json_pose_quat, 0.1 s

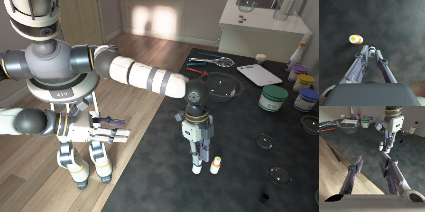R 450 225 159, -6 92 -40, 100 8 4, 46. L 551 454 76, 22 11 -97, 42 -91 0, 18. Camera 881 216 598, -74 22 -64, 27 96 3
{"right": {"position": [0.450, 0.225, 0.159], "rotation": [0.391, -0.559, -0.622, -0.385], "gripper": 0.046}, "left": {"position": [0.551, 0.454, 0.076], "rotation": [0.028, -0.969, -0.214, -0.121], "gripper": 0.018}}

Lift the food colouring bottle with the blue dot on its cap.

{"left": {"gripper": 0.000}}
